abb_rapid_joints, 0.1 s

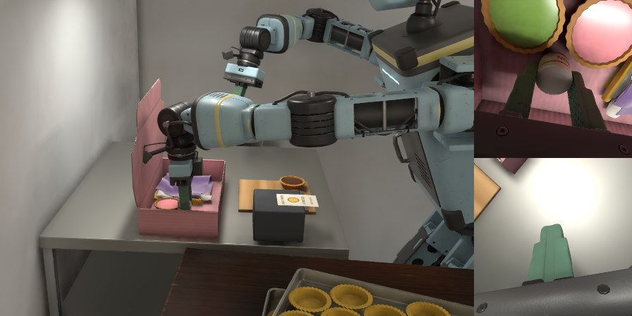R joints 131 49 -106 104 101 -60 -2, 546 -186 174, 25 34 -91, 82 -57 1, 0. L joints 109 17 -97 46 95 -85 29, 643 196 37, -8 0 -100, 0 -100 0, 33. Torso joints 433. Base. Camera 509 1333 580, 2 -94 -35, -100 -3 3
T_ROB_R: MoveAbsJ [131.2,49.1,-105.6,104.2,100.9,-60.3,-2.1], vmax, fine, tool0;
T_ROB_R: g_MoveTo 0.0;
T_ROB_L: MoveAbsJ [109.2,16.9,-96.7,46.4,95.0,-85.5,29.0], vmax, fine, tool0;
T_ROB_L: g_MoveTo 32.7;
Set_torso [433.4];
Set_base [0.0,0.0,0.0];

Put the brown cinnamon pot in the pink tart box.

T_ROB_L: MoveAbsJ [108.8,16.3,-96.6,45.2,94.8,-85.2,28.4], vmax, fine, tool0;
T_ROB_L: g_MoveTo 31.0;
Set_base [0.1,-0.2,0.0];
